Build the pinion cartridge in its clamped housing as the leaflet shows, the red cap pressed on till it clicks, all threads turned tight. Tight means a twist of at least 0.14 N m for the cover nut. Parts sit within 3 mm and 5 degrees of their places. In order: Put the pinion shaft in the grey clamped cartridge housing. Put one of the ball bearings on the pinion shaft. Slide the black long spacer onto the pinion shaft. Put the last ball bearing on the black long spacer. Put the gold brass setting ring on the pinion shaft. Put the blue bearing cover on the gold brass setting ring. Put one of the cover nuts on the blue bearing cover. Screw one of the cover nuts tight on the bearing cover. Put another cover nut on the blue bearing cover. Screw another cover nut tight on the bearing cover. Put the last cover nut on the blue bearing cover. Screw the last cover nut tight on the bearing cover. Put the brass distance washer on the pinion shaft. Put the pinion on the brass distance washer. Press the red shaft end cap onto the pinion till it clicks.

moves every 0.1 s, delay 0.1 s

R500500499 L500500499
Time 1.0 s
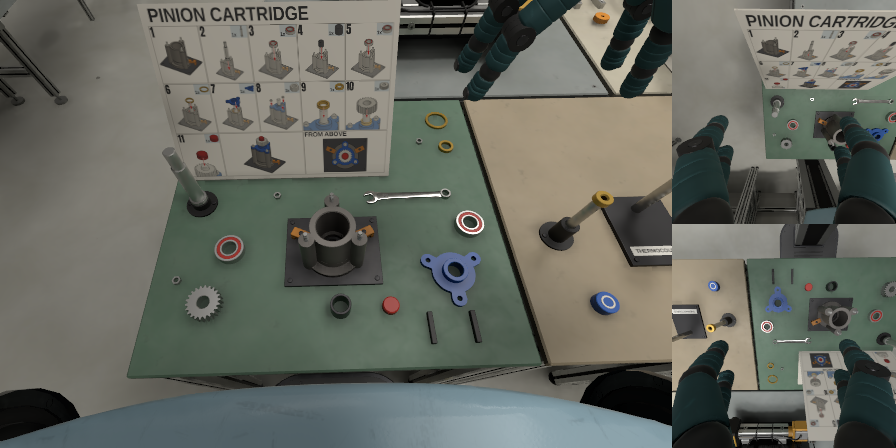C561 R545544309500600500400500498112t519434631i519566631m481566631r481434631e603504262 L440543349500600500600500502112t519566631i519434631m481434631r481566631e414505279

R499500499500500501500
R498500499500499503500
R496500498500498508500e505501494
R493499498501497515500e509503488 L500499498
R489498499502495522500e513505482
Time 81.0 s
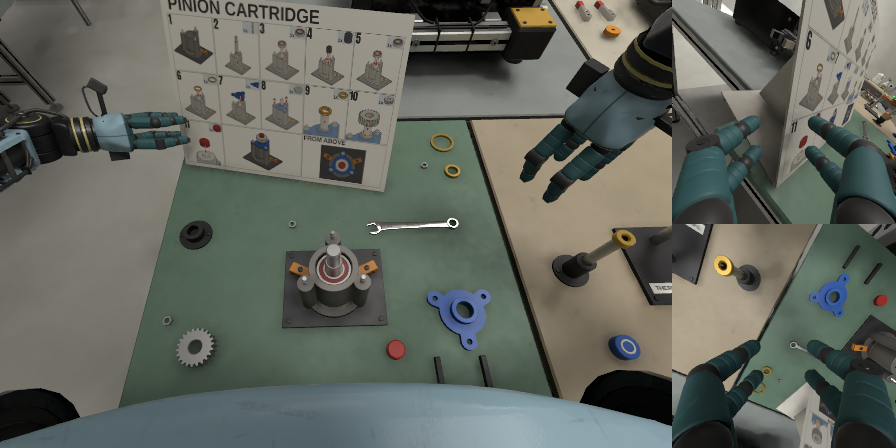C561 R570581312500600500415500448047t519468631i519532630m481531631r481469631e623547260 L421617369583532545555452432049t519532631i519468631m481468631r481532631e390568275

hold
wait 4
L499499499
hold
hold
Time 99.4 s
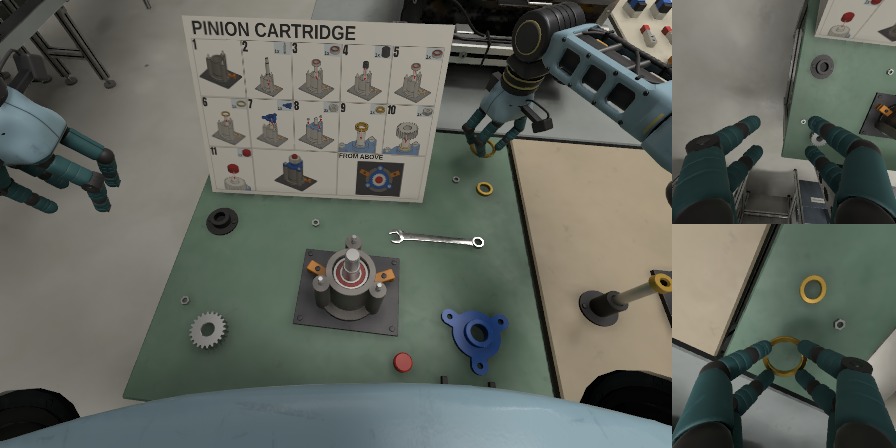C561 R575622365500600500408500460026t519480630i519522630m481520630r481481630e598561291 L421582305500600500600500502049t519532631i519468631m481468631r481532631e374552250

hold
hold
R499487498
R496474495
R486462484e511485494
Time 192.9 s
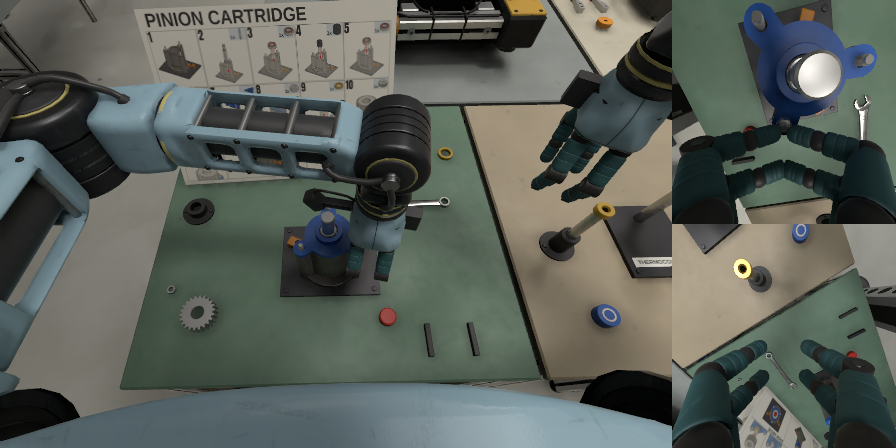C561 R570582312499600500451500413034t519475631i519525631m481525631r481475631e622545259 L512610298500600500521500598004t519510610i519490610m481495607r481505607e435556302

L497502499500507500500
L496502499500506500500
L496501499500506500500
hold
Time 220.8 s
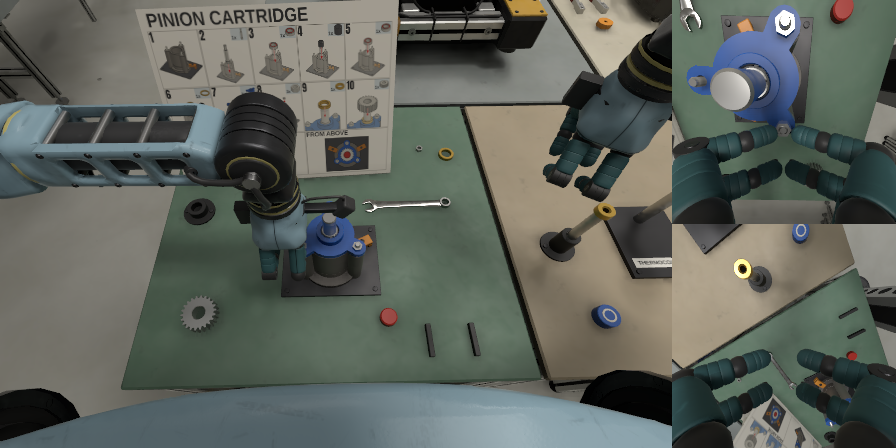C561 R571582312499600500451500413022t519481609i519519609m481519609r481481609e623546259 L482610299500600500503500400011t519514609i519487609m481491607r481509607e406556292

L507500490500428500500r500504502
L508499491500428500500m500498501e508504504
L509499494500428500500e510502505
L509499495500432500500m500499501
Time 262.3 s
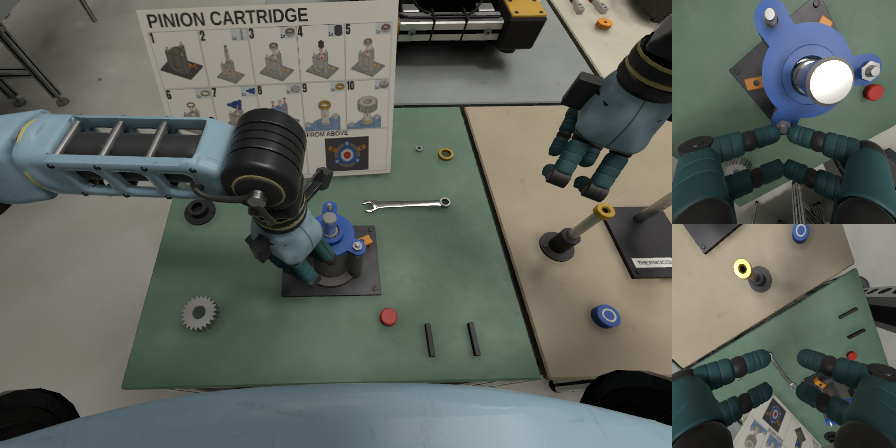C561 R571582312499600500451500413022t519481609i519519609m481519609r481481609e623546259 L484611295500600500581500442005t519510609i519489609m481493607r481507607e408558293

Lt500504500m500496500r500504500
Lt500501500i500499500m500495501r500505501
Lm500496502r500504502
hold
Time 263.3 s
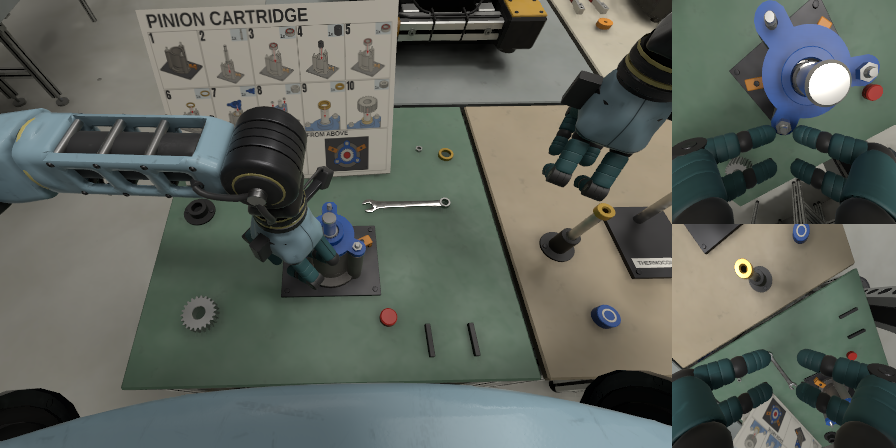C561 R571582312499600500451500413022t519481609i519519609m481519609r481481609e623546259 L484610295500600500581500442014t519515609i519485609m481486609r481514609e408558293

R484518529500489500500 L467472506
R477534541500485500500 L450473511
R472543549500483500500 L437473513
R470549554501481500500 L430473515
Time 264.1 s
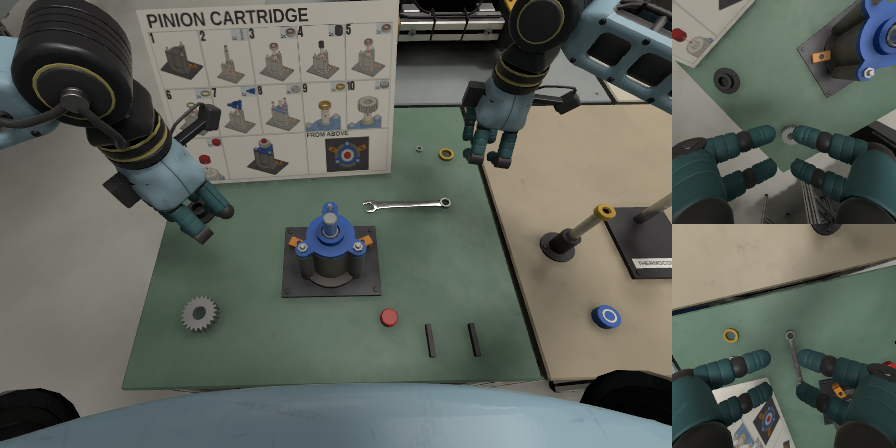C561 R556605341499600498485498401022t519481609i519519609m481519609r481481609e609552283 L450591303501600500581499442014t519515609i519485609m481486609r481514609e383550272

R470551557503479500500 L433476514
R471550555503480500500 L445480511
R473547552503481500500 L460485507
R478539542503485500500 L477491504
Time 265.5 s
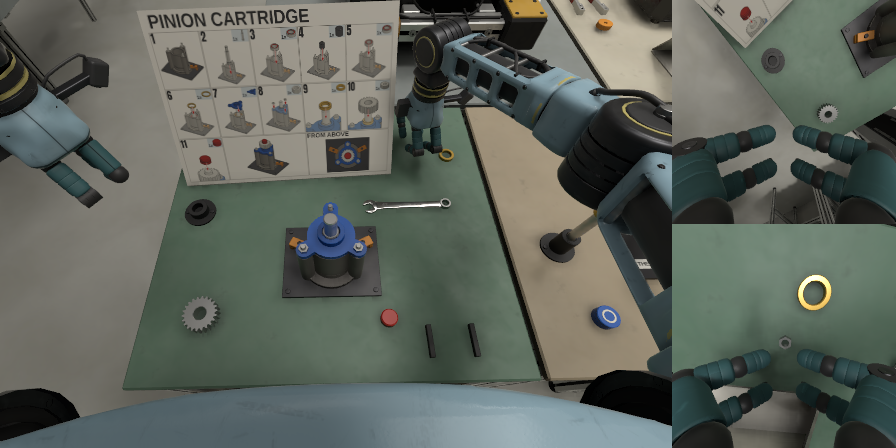C561 R541631370500600500521500402022t519481609i519519609m481519609r481481609e573563302 L425583308500600500581500442014t519515609i519485609m481486609r481514609e375547254

L502499499
L503499499
hold
hold
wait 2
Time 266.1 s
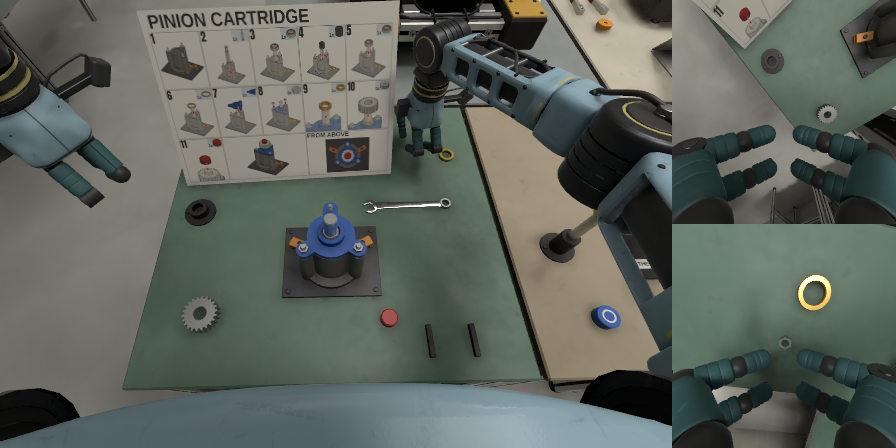C561 R541631370500600500521500402022t519481609i519519609m481519609r481481609e573563302 L426582308500600500581500442014t519515609i519485609m481486609r481514609e375547254

R500506498500502500500
R500513497500504500500
R500518497
R501518497
R501513498500501500500
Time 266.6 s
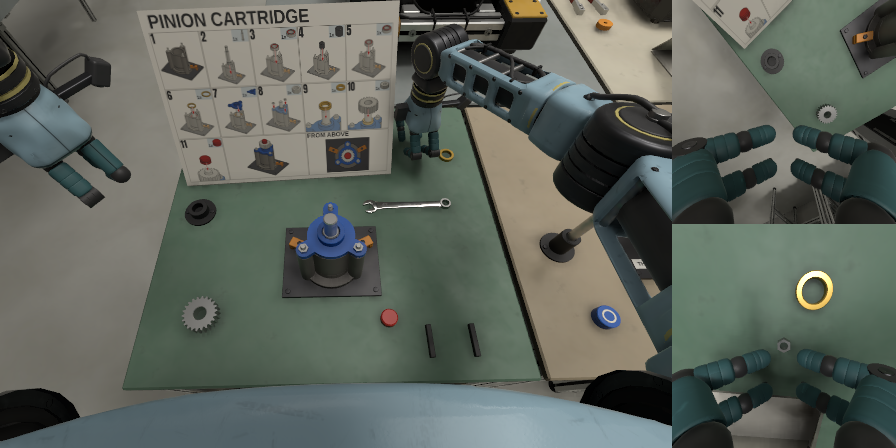C561 R541635370500600500518500402022t519481609i519519609m481519609r481481609e572565301 L426582308500600500581500442014t519515609i519485609m481486609r481514609e375547254

hold
R501502499
hold
hold
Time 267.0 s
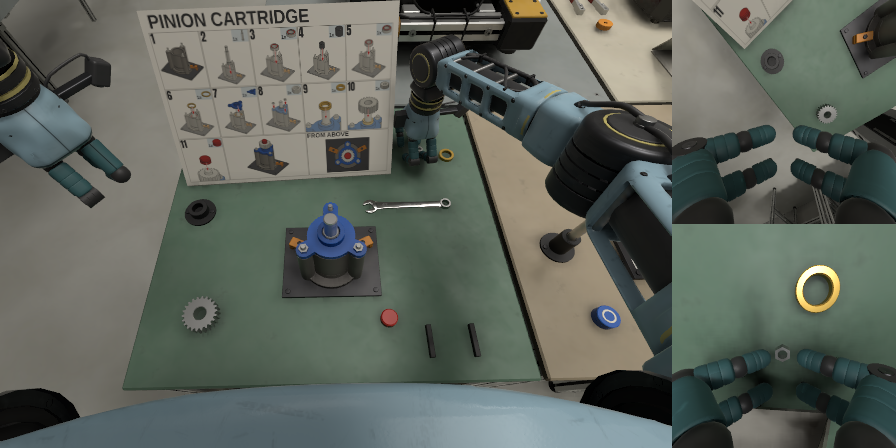C561 R541638370500600500517500401022t519481609i519519609m481519609r481481609e571566301 L426582308500600500581500442014t519515609i519485609m481486609r481514609e375547254

hold
Rt500505500i500495500m500495500r500505500
hold
Rt500505500i500495500m500495500r500505500
Rt500505500i500495500m500495500r500505500
Rt500505500i500495500m500495500r500505500
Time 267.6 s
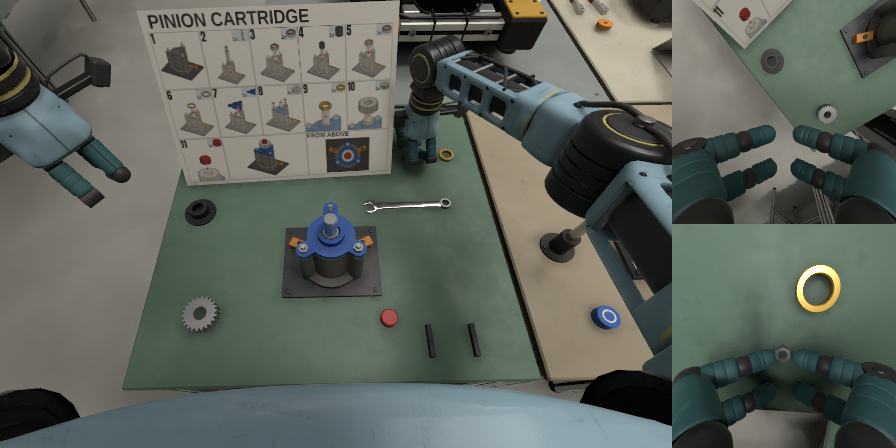C561 R541638370500600500517500401013t519486609i519515609m481515609r481485609e571566301 L426582308500600500581500442014t519515609i519485609m481486609r481514609e375547254

Rt500505500i500495500m500495500r500505500
Rt500499500i500500499m500495500r500505500
Rm500495500r500505500
Rm500495500r500505500
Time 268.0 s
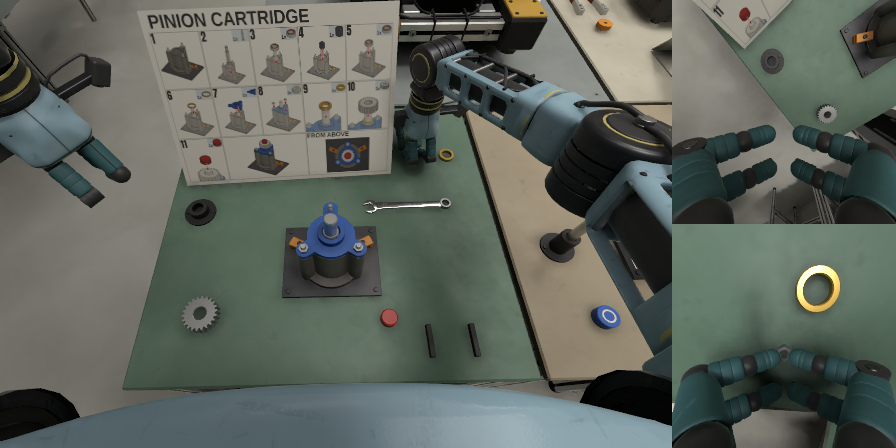C561 R541638370500600500517500401007t519489610i519512610m481509609r481491609e571566301 L426582308500600500581500442014t519515609i519485609m481486609r481514609e375547254

Rt500503498i500496498m500498498r500502498
Rt500505498i500494498m500498497r500502497
hold
hold
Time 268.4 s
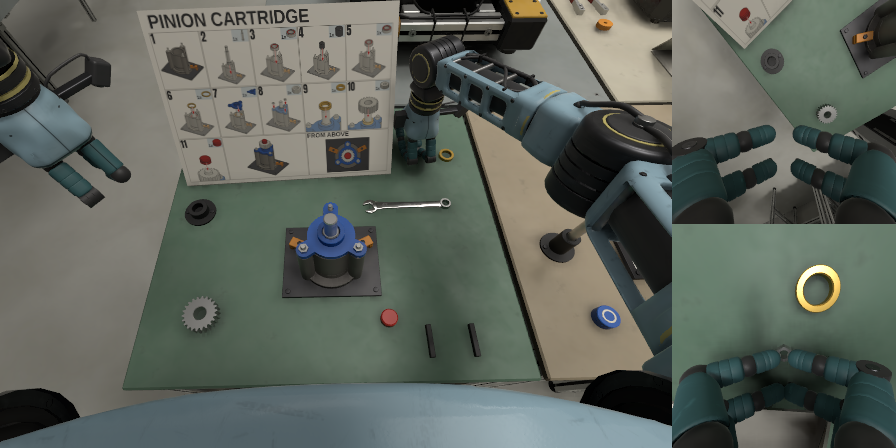C561 R541638370500600500517500401004t519490608i519511608m481507608r481494609e571566301 L426582308500600500581500442014t519515609i519485609m481486609r481514609e375547254

Ri500496498m500498498r500502498
R501498499t500503499m500497498r500503498
R501493499t500503498i500495497r500504497
R501485498t500504498i500494497m500496497
R501476498
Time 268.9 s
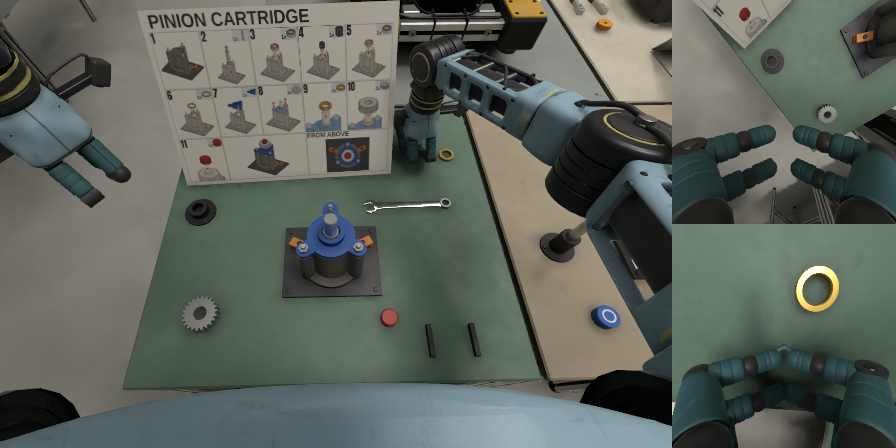C561 R541638370500600500517500401003t519491608i519510608m481506608r481494608e571566301 L426582308500600500581500442014t519515609i519485609m481486609r481514609e375547255

R501472498t500505497i500493495m500495496r500505496
R501474499
R500481499
R500489499
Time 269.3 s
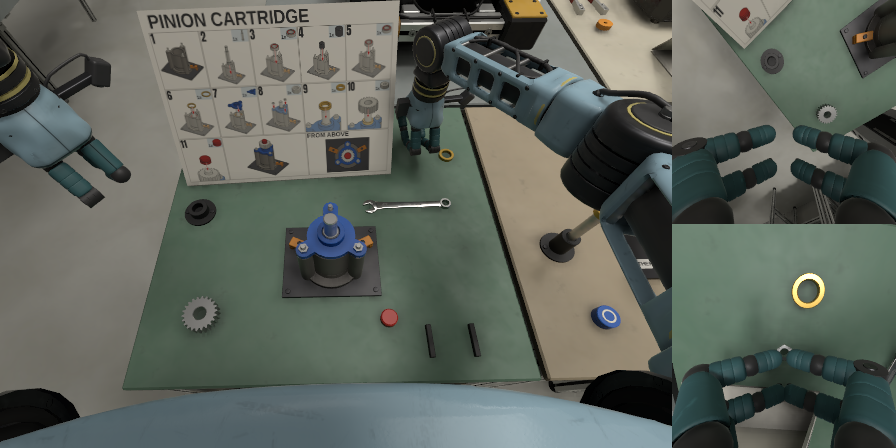C561 R541630370500600500517500401003t519491608i519510609m481506607r481494607e574563301 L426582308500600500581500442014t519515609i519485609m481486609r481514609e375547254

hold
R501498499
hold
hold
hold
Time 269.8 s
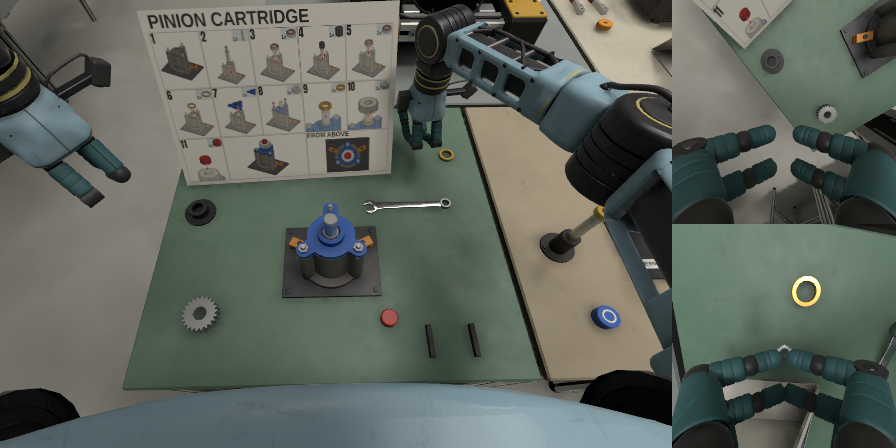C561 R541627370500600500517500401003t519491608i519510609m481506607r481494607e575562301 L426582308500600500581500442014t519515609i519485609m481486609r481514609e375547254

R503491496e505492501
R508485492e514490499
R518484482
R526488471500501500500
R520489464500505500500 L501499499
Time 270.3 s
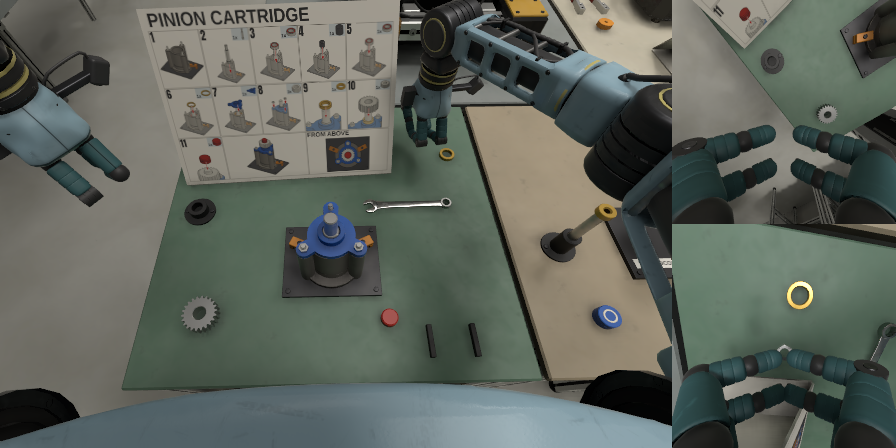C561 R543623368500600500517500401003t519491608i519510609m481506607r481494607e580559301 L426582308500600500581500442014t519515609i519485609m481486609r481514609e375547254

R505486461499509500500
R480480460499515500500
R460474459499520500500
R447470458499523500500
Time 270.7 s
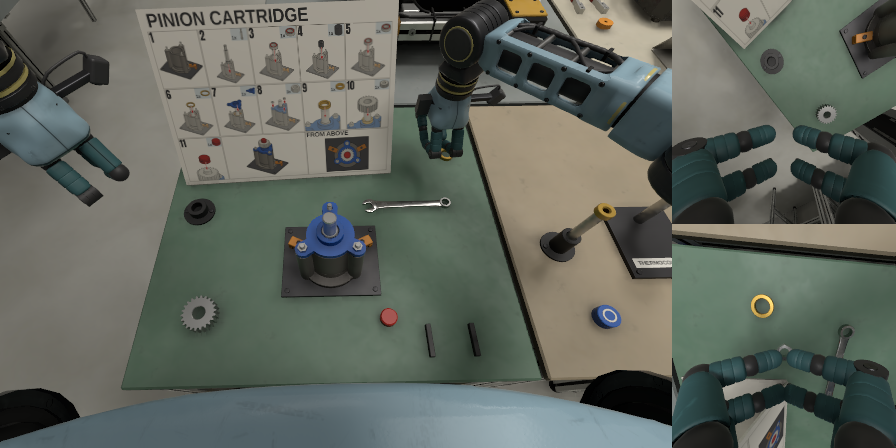C561 R546619358500600501511501401003t519491608i519510609m481506607r481494607e592557295 L426582308500600500581500442014t519515609i519485609m481486609r481514609e375547255

R442468458499525501500e484490510
R441468458499525501500e479488512
R441468457499525501500
R440467457499525501500
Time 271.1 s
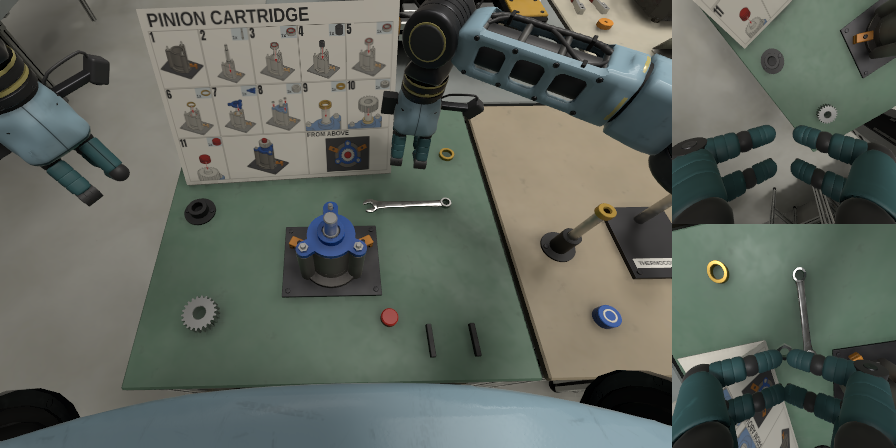C561 R530610345500600501486501401003t519491608i519510609m481506607r481494607e589554297 L426582308500600500581500442014t519515609i519485609m481486609r481514609e375547255

R440467457499525501500
R441470457499525500500
R444476459499524500500
R454493466499520500500
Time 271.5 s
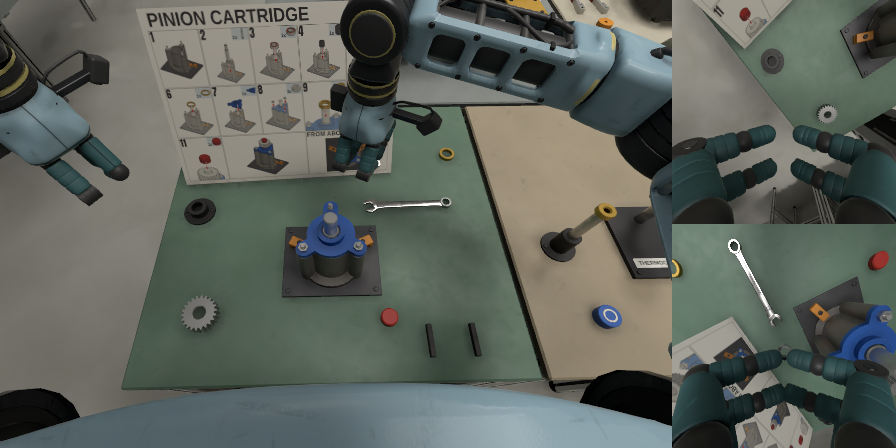C561 R510599331500600501458501409003t519491608i519510609m481506607r481494607e579551302 L426582308500600500581500442014t519515609i519485609m481486609r481514609e375547255

R465511474499515501500
R479524483499509501500
R490527491
R497520495500502501500
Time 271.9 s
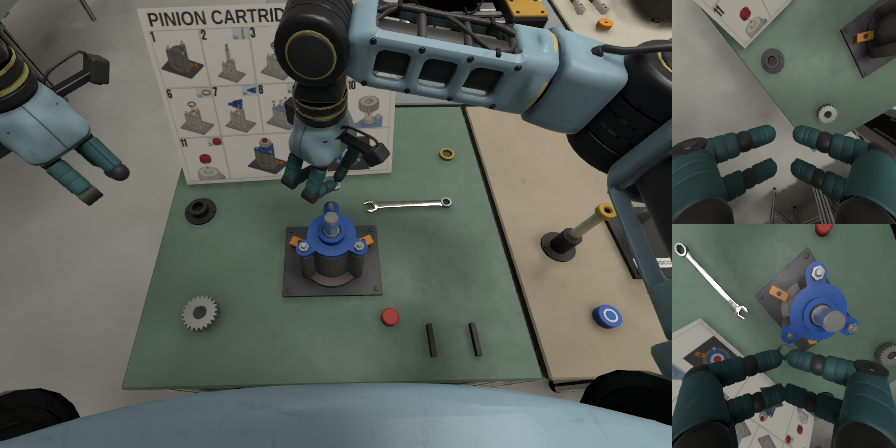C561 R495599320501600500438500421003t519491608i519510609m481506607r481494607e569551304 L426582308500600500581500442014t519515609i519485609m481486609r481514609e376547255

hold
hold
hold
Rt500504498i500492494m500495497r500505497
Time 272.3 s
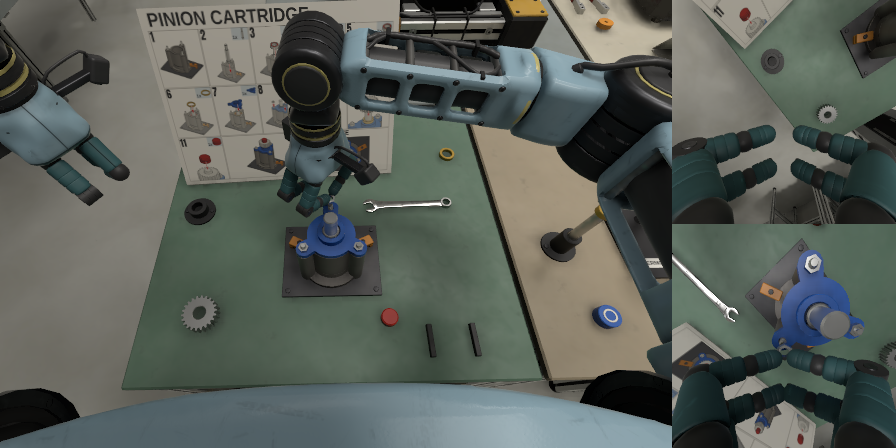C561 R494604319500600500437500422003t519491608i519510609m481506607r481494607e569554304 L426582308500600500581500442014t519515609i519485609m481486609r481514609e375547255

hold
hold
hold
hold
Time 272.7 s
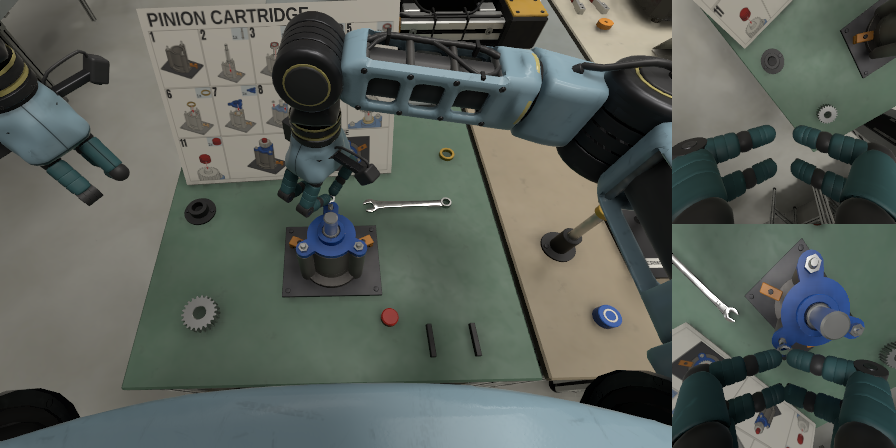C561 R494604319500600500437500422003t519491609i519510609m481506607r481494607e569554304 L426582308500600500581500442014t519515609i519485609m481486609r481514609e375547255

hold
R502500500
hold
hold
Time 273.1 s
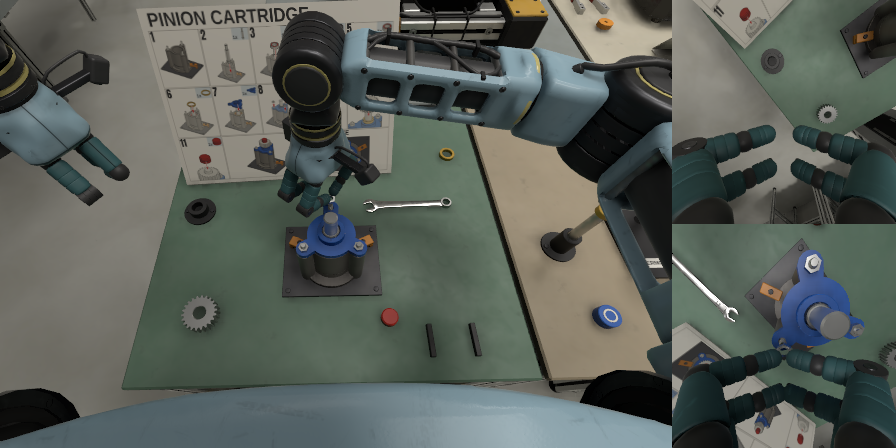C561 R494604319500600500437500422003t519491609i519510609m481506607r481494607e569554304 L426582308500600500581500442014t519515609i519485609m481486609r481514609e375547255

R501499499
Re500497500
hold
R501502499
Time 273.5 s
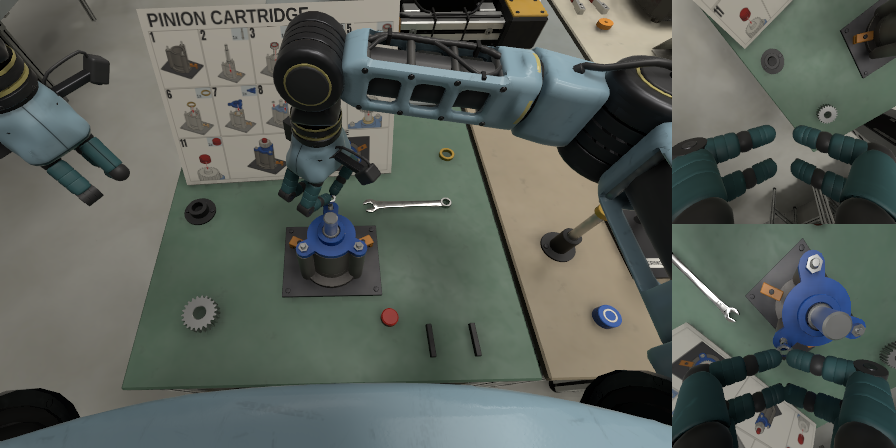C561 R494604319500600500437500422003t519491609i519510609m481506607r481494607e569554304 L426582308500600500581500442014t519515609i519485609m481486609r481514609e375547255

R500507500
R500510501
R500510501
R501508500
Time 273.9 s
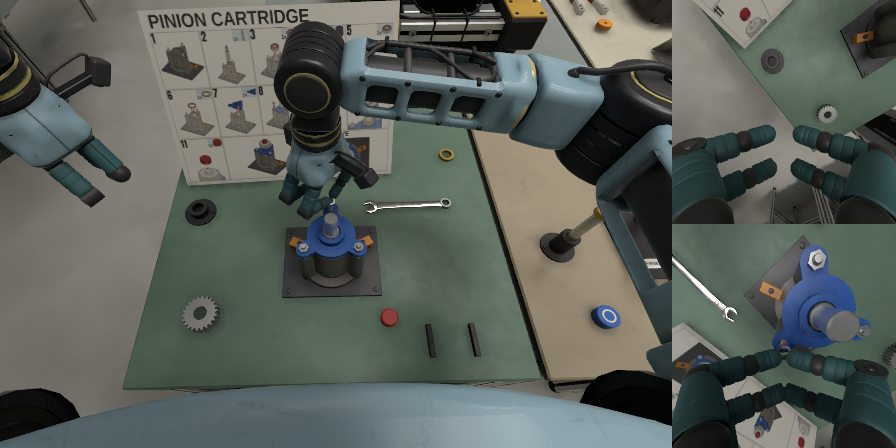C561 R494607320500600500437500422003t519491609i519510609m481506607r481494607e569555304 L426582308500600500581500442014t519515609i519485609m481486609r481514609e375547255

R501507499
R502506499501502500500
R502504500501506500500
R503501501500517500500
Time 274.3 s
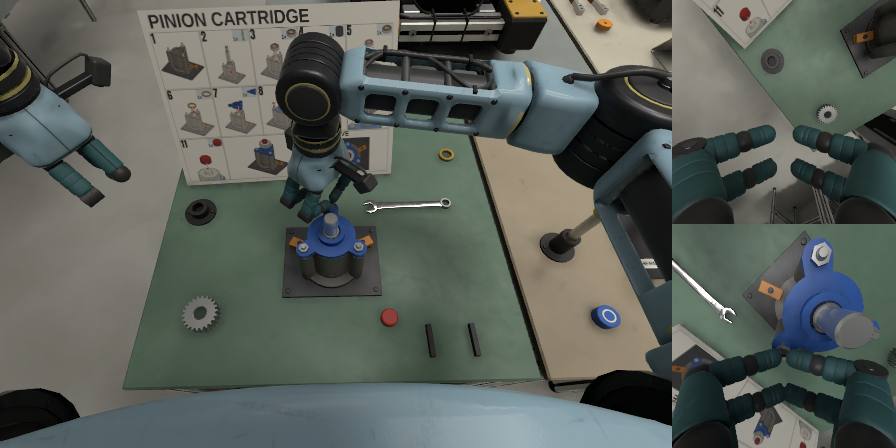C561 R494610320500600500436500423003t519491609i519510609m481506607r481494607e569556304 L426582308500600500581500442014t519515609i519485609m481486609r481514609e375547255

R505500503500532500500
R507500504500546501500e506502499
R509500504500557501500e507501499
R511500503500563500500
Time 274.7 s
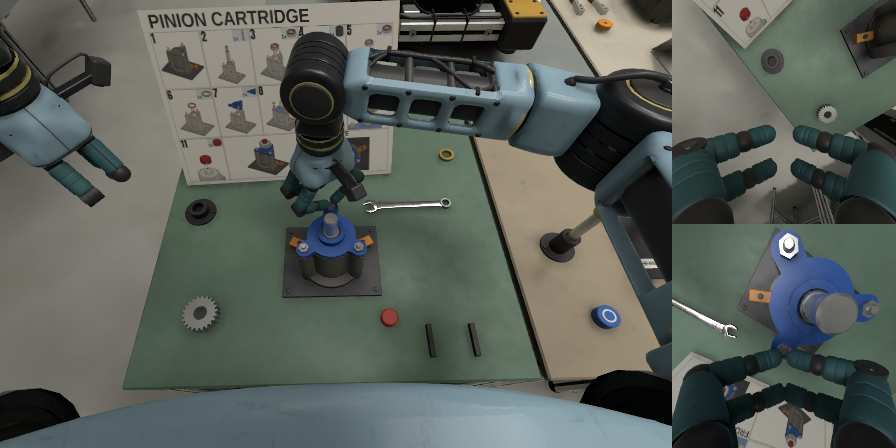C561 R495610321500600500413500451003t519491609i519510609m481506607r481494607e569557304 L426582308500600500581500442014t519515609i519485609m481486609r481514609e375547255

R511500501500566500500
R511500499500567500500
R511500497500567500500
R510500495500567500500e511504497
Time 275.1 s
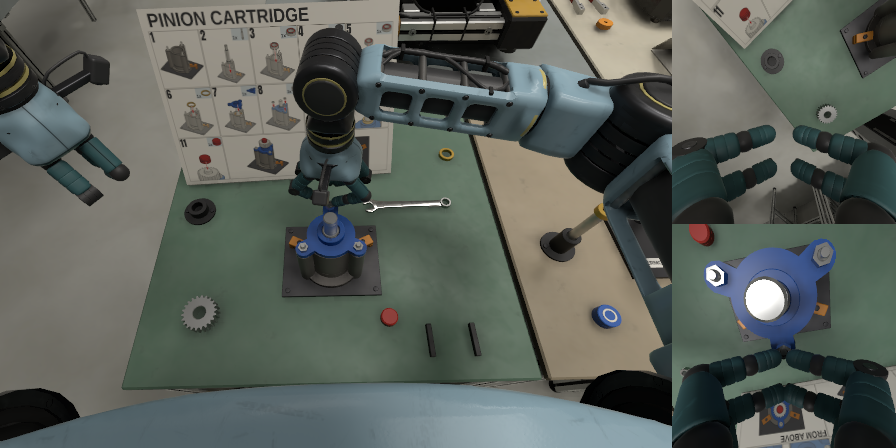C561 R498609322500600500401500514003t519490609i519510609m481506607r481494607e572557303 L426582308500600500581500442014t519515609i519485609m481486609r481514609e375547255

R509500493500567500500t500505496i500493496e510504497
R507500493500556500500e507502498
R504500495500536500500
hold
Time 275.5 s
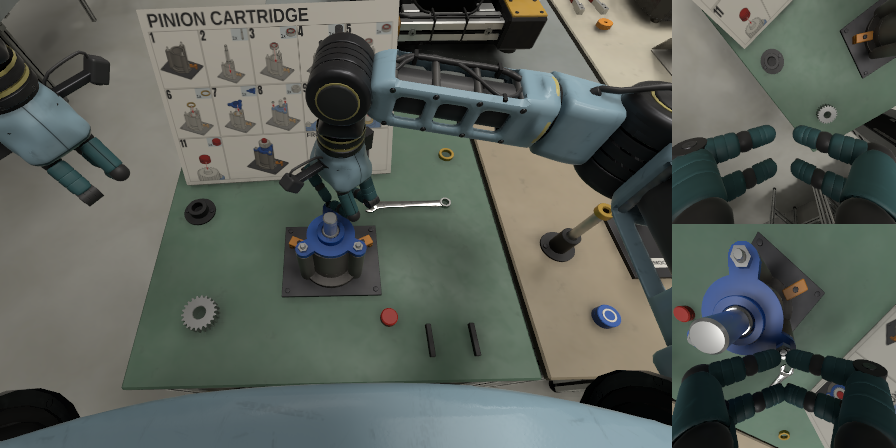C561 R501609320500600500437500577003t519490609i519509609m481506607r481494607e575559302 L426582308500600500581500442014t519515609i519485609m481486609r481514609e375547255

hold
R500500500
hold
Rt500504497i500495497m500496498r500504498
R499500500501497500500t500502499i500498499m500499499r500501499
R499500500501491500500t500499500i500501500m500501500r500499500
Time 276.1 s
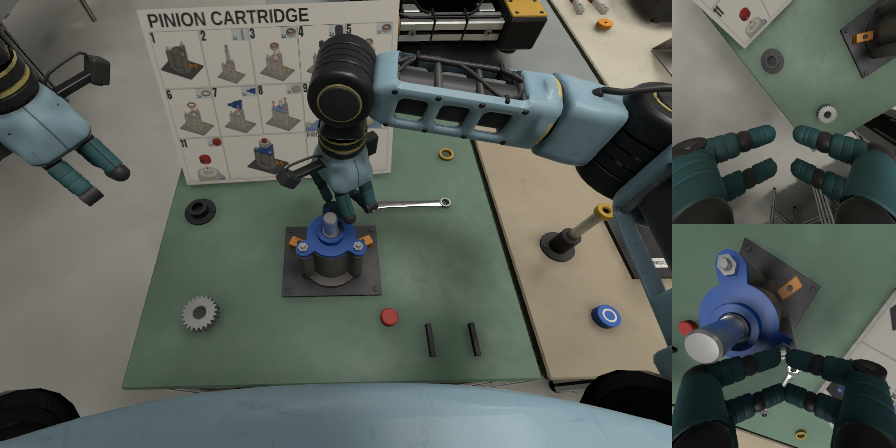C561 R501609320500600500449500586003t519490609i519509609m481506608r481494608e576559302 L426582308500600500581500442014t519515609i519485609m481486609r481514609e375547255

R496500502500472500500t500497500i500504500m500503500r500497500
R494500504500452500500t500495500i500505500m500504500r500496500
R492500505500437500500i500504500
R491499504500431500500t500498500m500504500r500496500
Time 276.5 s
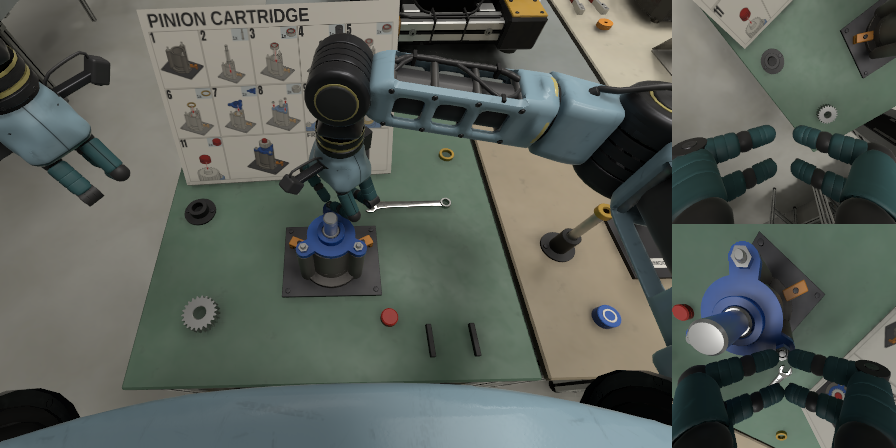C561 R500610320500600500429500571008t519487609i519512609m481509608r481492608e575559302 L426582308500600500581500442014t519515609i519485609m481486609r481514609e375547255

R490499502500429500500m500503500r500496500
R490499500500428500500t500501500m500503501r500497501e490493503
R490500497501428500500r500498501e490492503
R490500495501428500500
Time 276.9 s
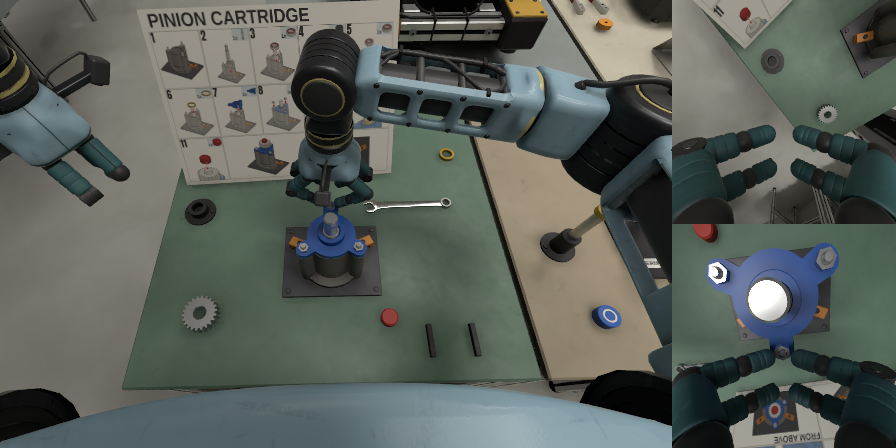C561 R497609321500600500400500498012t519485609i519514609m481512608r481488608e571558303 L426582308500600500581500442014t519515609i519485609m481486609r481514609e375547255

R491499493500428500500
R493500492500432500500r500499500
R495500494500451500500m500501500
R498500496
